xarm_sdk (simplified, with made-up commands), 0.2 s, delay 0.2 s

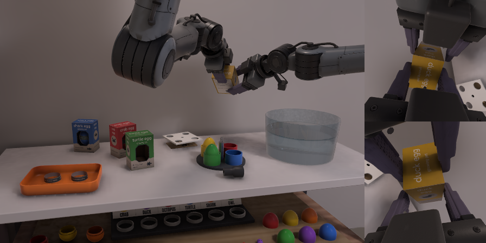R 520 -6 221, 84 35 -41, 53 -37 76, 64. L 509 39 256, 67 -47 -57, -48 32 -82, 50. Base. Camera -522 402 371, 95 -21 -25, -21 -98 0
right.set_servo_cartesian([520.3, -6.4, 221.0, 118.4, -29.6, 97.4])
right.set_gripper_position(581)
left.set_servo_cartesian([509.4, 39.4, 255.8, -125.1, -0.7, -124.9])
left.set_gripper_position(454)
base.move(0.0, 0.0, 0.0)

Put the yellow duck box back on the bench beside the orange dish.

right.set_servo_cartesian([497.9, -15.7, 232.6, 118.0, -29.0, 97.6])
left.set_servo_cartesian([508.7, 39.6, 255.0, -125.1, -0.9, -124.9])
left.set_gripper_position(429)
